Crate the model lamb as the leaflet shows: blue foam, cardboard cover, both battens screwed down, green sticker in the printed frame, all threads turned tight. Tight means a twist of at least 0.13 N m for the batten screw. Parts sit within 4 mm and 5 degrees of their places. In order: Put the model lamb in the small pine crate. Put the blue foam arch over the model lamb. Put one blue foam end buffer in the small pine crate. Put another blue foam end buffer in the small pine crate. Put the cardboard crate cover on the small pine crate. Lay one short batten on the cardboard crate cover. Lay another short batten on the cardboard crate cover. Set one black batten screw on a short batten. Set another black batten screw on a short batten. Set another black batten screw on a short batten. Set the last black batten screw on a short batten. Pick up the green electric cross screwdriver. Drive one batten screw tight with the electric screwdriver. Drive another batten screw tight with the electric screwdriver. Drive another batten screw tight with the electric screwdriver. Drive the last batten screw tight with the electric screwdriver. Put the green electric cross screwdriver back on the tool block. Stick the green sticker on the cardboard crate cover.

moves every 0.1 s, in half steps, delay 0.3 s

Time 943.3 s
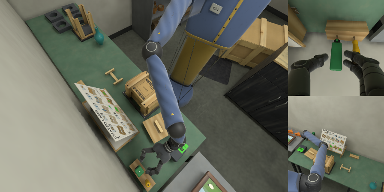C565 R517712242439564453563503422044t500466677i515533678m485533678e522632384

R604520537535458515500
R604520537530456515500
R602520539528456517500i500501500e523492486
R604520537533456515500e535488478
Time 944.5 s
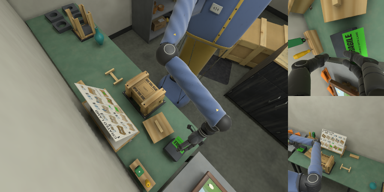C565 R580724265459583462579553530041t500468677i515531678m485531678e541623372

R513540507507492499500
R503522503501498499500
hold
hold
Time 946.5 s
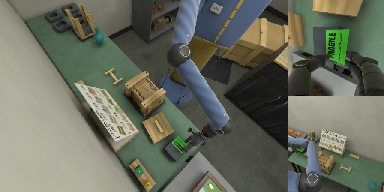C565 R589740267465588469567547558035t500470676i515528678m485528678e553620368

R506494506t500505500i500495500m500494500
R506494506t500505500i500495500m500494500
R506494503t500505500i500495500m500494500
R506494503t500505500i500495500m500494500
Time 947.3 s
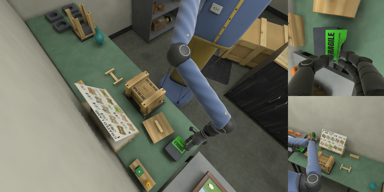C565 R591738269465588469567547558011t500482676i515517678m485515678e552619368

Rt500505500i500494499
Rt500504498i500497498m500495497
Rt500511494i500492495m500488494
Rt500518490i500486493m500482492
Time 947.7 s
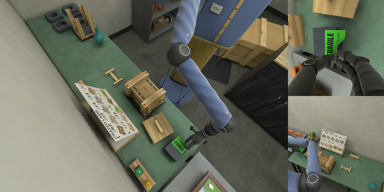C565 R591737269465588469567547558000t500488677i515511678m485510679e552619368

R503496503t500519489i500486493m500482491
R503494503t500519490i500486494m500482492
R501490501
R501486501
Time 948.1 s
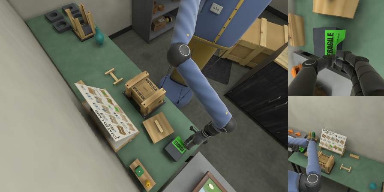C565 R591738269465588469567547558000t500490676i515508677m485508678e552619368

R501484501i500485493
R501480501
R503478503
R504476501
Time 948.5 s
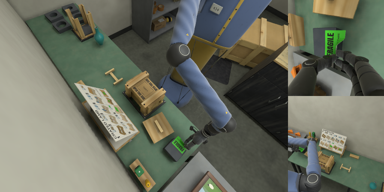C565 R591737269465588469567547558000t500491675i515509677m485508678e552619368

R504468501
R504454499
R499448496
R496448493501502501500e506468494
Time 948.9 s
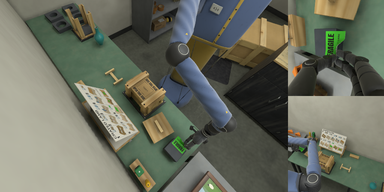C565 R590735269465588469567547558000t500491675i515509678m485507678e551617368

R494452494e507454493
R499458496e511450491
R500476500e507472496
Re504494499
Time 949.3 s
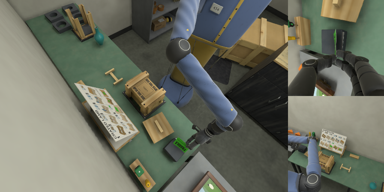C565 R590725269464588469567547558000t500491675i515509677m485507678e550611367

hold
hold
hold
hold
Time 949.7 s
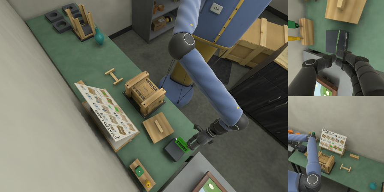C565 R590720268464588469567547558000t500491675i515509677m485507678e550604367

R501474501
R501450501e503458497
R499424504
R496410513
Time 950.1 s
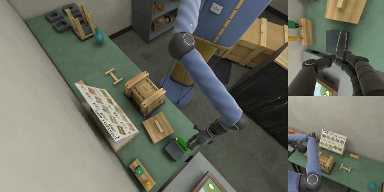C565 R589720268464588470567547558000t500491675i515509677m485507678e551604367

R485400527e483390511
R474398544e475380517
R460402564500502503500
R451422581499502501500e427434540
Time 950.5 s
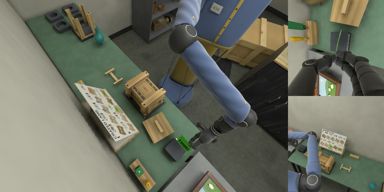C565 R589706269464588469567547558000t500491675i515509677m485507678e548593367

R440448592499502501500e438410546
R434466598500502503500e455390548
R433480605e465394550
R432490609500502503500e451426553
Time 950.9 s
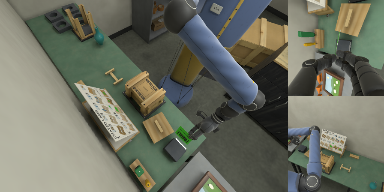C565 R581687281463587468566549557000t500491675i515509677m485507678e537570374

R430498614500502503500e431460556
R427500614500502503500e426480556
R427500611e426486559
R430500611500502503500e427488560
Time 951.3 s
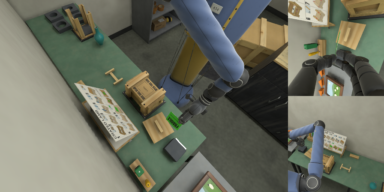C565 R566682303461586466566552555000t500491675i515509677m485507678e527549385

R430498611500504503500e430488563
R432500612500504503500
R433498611499502504500
R432500609e429500576
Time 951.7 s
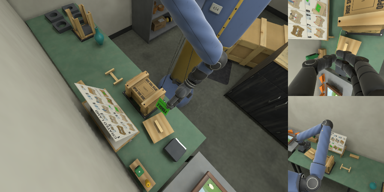C565 R550682326459584465565554554000t500491675i515509677m485507678e511543398

R434510604500502503500e436504571
R441524597500502503500t500518491i500484492
R457546573500502503500
R472564546500502503500
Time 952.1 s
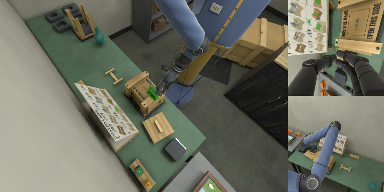C565 R535682350457583464565556552000t500491675i515509677m485507678e496541413

R489562523e472572497
R499546510
R503524503
hold
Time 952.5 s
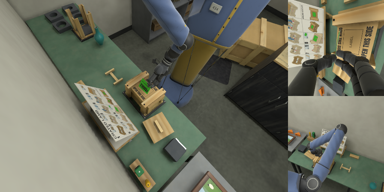C565 R524692365456582464564557551000t500491675i515509677m485507678e486549421

hold
hold
hold
hold
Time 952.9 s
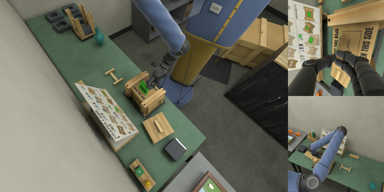C565 R523699366455582464564557551000t500491675i515509677m485507678e484556419

hold
hold
R507512501
R511526503501500499500
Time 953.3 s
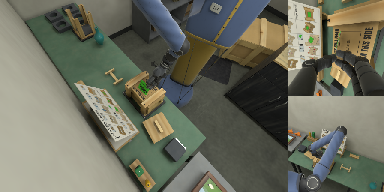C565 R523698366455582464564557551000t500491675i515509677m485507678e484556420

R513528504506500494500
R511518506510500487500
R511514508515500481500
R510514510518500476500e445536570
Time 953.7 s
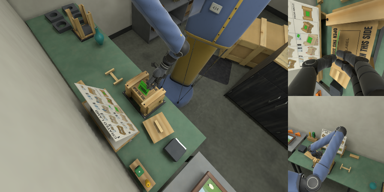C565 R524702366456582465565557551000t500491675i515509677m485507678e484559418

R509514506521500473500e438550580
R506516506521500473500e447548571
R504518501520500474500e464536551
R504516499517500477500e475526537
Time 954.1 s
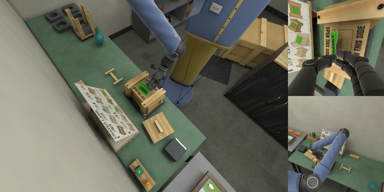C565 R526706368466590474571543556000t500491675i515509677m485507678e477563426

R504512499513500482500e480516531
R503508500507500487500e486514523
R500502500504500493500
hold
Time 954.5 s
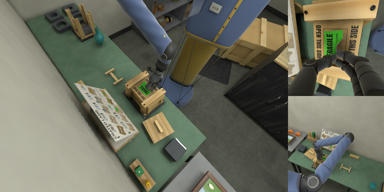C565 R527710368483598488576521561000t500491675i515509677m485507678e470570436

hold
hold
R503498503
R501498507
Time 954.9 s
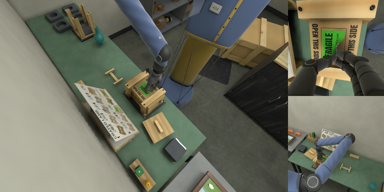C565 R527712368489599492577514562000t500491675i515509677m485507678e468571439

hold
hold
R503502500
R503506500
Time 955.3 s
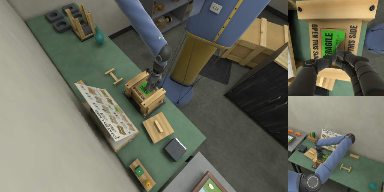C565 R527712369489599491578514562000t500491675i515509677m485507678e468571439

R504508501
R503508500
R501506501
hold
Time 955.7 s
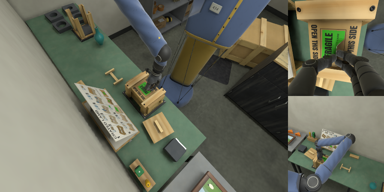C565 R527713369489599492578514562000t500491675i515508677m485507678e468572439

hold
Rt500509496i500492497m500491496
Rt500499500i500499500m500499500
Rt500498500i500501500m500501500
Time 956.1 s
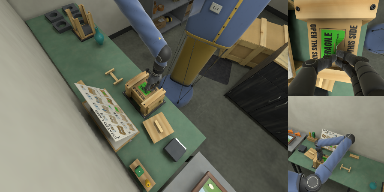C565 R527713369489599491578514562000t500491675i515508677m485507678e468572439

Rt500498500i500503500m500503500
Rt500497500i500505501m500504500
Rt500495500i500508501m500508499
Rt500494500i500509502
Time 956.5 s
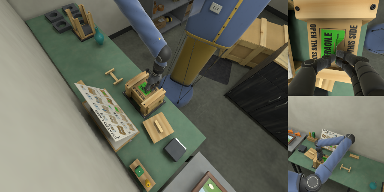C565 R527714369489599492578514562000t500488676i515508676m485508679e468573439

R503500500t500497501i500509502m500505500
Ri500507502
Rt500500501
Rt500499500
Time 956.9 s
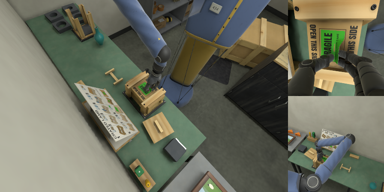C565 R526714369489599492578514562010t500483676i515516677m485515678e468573439

hold
Ri500502501
hold
R506498503497500503500
R510496504494500509500i500501501
R516496507493500510500
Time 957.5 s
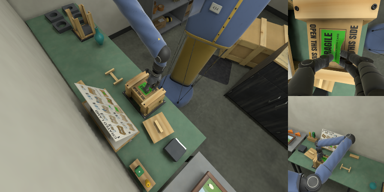C565 R526714369489599491578514562013t500482676i515519678m485516678e468573439

R517494508492500511500
R516494510492500511500i500501501
R516494510492500511500i500501501
R517496508492500511500t500501500i500498499
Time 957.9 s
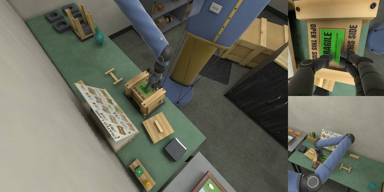C565 R527714370486598489577518561013t500482676i515519678m485517678e469573437

R518496510492500511500i500497499
R520494511492498511500m500504500
R517494511492498511500m500502500
R513496510493500510500e517498474
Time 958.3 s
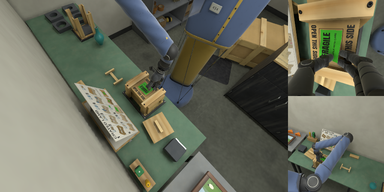C565 R529713371477596482575529559012t500481677i515519679m485514678e471572432

R513496510493500510500
R510496507494500509500
hold
hold
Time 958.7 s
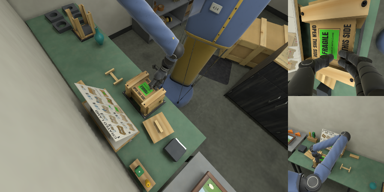C565 R532713373471593477572538558012t500482676i515517678m485517678e476572426

hold
R492496500494502506500
R482496496492502511500
R474496495487502516500
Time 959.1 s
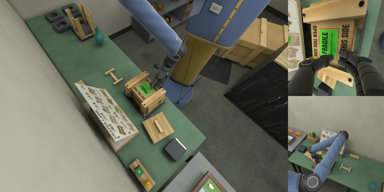C565 R533713374467591474571542557012t500482676i515517678m485517678e478571422

R472496495486502517500
R479502499489502514500
R487508499494502509500
R490508493
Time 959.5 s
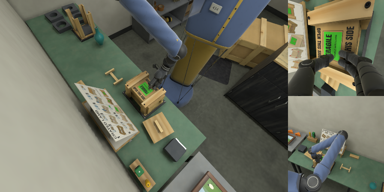C565 R529712373461587469568550553012t500482676i515517678m485517678e480572419

R486506489500500503500
R480504486m500501501
R477502483i500502501e482504524
R476500482i500503501e479498530
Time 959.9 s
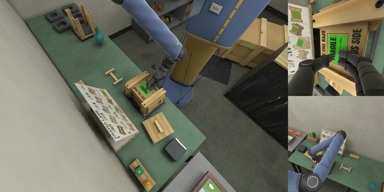C565 R525713372455582465566557550011t500482676i515516678m485516677e481574417

R477500480m500504502
R477500480i500504501
R477500483i500504502m500505502
R477500492i500504502
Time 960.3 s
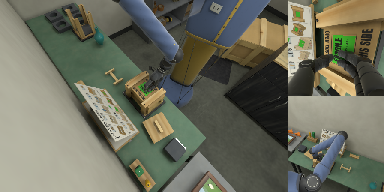C565 R520714368455582466565557550009t500482676i515514677m485514677e479573420

R476502502i500504502m500505502
R479502513i500504502m500505502
R480502523i500505502
R483502528m500506502e471522544
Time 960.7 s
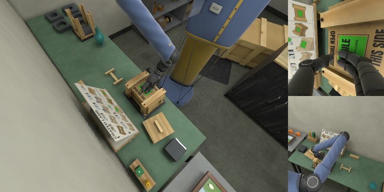C565 R515714365454582466565557550010t500482676i515515678m485515678e476573425

R486502528e469522548
R499504527i500506501m500506502
R514504525
R526502522i500507502m500507502
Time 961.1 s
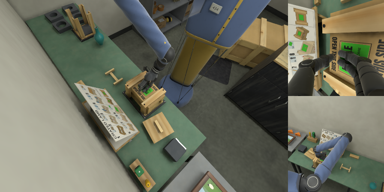C565 R510713368454582465565557550010t500482676i515515678m485515678e471575432

R530502521m500508503
R530502521i500508503m500509503
R528502522
R528502522
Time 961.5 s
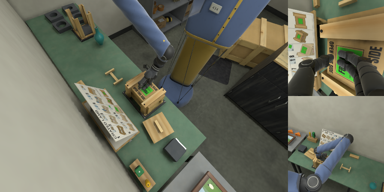C565 R511714373455582465565557550010t500482676i515515677m485514677e470576433

R530500521i500508503m500510503
R524488515e510492484
R518476513i500508503m500510503e504480499
R511464508i500505501e500474508
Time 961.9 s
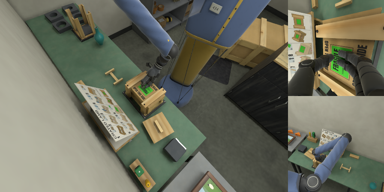C565 R516714377454582465565557550010t500482676i515515677m485515678e473576429

R506462506i500497499m500497499e496474516
R504472501i500494498m500493498
R504490501
hold
